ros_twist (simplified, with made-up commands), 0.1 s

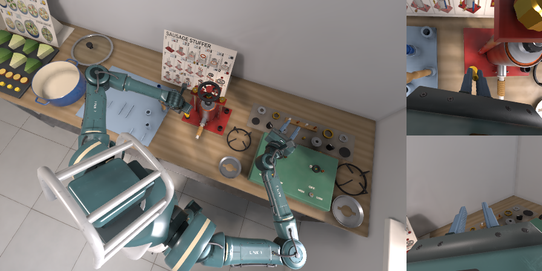R 629 -282 331, 99 -6 -10, -6 -100 0, 35. L 506 198 125, 36 2 -93, 5 -100 0, 10. Base. Camera 137 -178 1081, 29 20 -93, 61 -80 2

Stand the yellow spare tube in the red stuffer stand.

right_twist: {linear: {x: 0.000, y: 0.000, z: 0.000}, angular: {x: 0.00, y: 0.00, z: 0.00}}
right_gripper: {position: 0.035}
left_twist: {linear: {x: 0.000, y: 0.000, z: 0.000}, angular: {x: 0.00, y: 0.00, z: 0.00}}
left_gripper: {position: 0.000}
cmd_vel: {linear: {x: 0.000, y: 0.000}, angular: {z: 0.00}}
